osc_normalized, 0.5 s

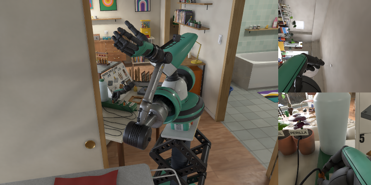R 642 -262 70, 17 62 -76, 97 -25 0, 1, tips 15 36 124, 16 58 126, 7 45 63, -10 43 56, -22 42 51. L 108 465 801, 66 25 71, 24 -96 11, 96, tips 15 12 123, 21 -106 124, 4 -106 125, -13 -107 122, -28 -104 102. Base. Camera -237 1106 891, 38 -82 -42, -91 -41 -3

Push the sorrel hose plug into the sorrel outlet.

[-0.002, 0.001, -0.026, 0.000, 0.000, 0.000, 0.94, -0.023, -0.189, 0.078, -0.038, 0.205, 0.095, 0.000, 0.000, 0.000, 0.000, 0.000, 0.000, 0.000, 0.000, 0.000, 0.000, 0.000, 0.000, 0.000, 0.000, 0.000, -1.00, 0.000, 0.000, 0.000, 0.000, 0.000, 0.000, 0.000, 0.000, 0.000, 0.000, 0.000, 0.000, 0.000, 0.000, 0.000, 0.000, 0.000, 0.000]
